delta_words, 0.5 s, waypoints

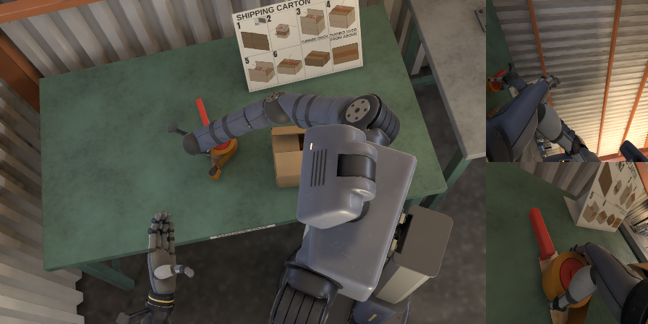R -288 1639 753, 0 100 0, 52 0 86, 96, tips 17 -11 122, 21 105 124, 4 104 125, -13 101 121, -28 99 105. L -287 1141 283, 67 -55 50, 50 -16 -85, 96, tips 15 36 106, 21 -130 107, 4 -131 109, -13 -131 104, -31 -125 83. Base. Camera 1674, -11 92 37, 99 12 0

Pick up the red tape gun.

R up 21 away 1 tipaway 0 close 9t495531502i499481504m500485501r500493501l500501500 L left 1 away 6t500500500i500500500m500500500r500500500l500499500 B500500500
